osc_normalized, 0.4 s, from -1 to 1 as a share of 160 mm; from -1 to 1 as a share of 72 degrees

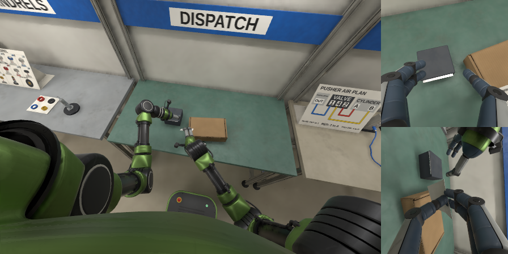R 478 110 1056, 85 37 -38, 40 2 92, 0, tips 0 -2 142, 12 8 146, -12 8 147. L 607 229 1029, 62 -13 -77, -30 -95 -8, 72, tips 0 45 145, 12 -44 147, -12 -44 147. Base. Camera 99 13 1779, 49 9 -86, 19 -98 0

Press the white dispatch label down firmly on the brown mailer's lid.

[0.232, -0.510, 0.022, -0.001, 0.014, 0.034, 1.00, 0.000, 0.000, 0.000, 0.000, 0.000, 0.000, 0.000, 0.000, 0.000, 0.158, -0.496, -0.137, 0.055, -0.059, -0.294, -0.58, 0.000, 0.040, 0.000, 0.000, -0.034, 0.000, 0.000, -0.034, 0.000, 0.000, 0.000, 0.000]
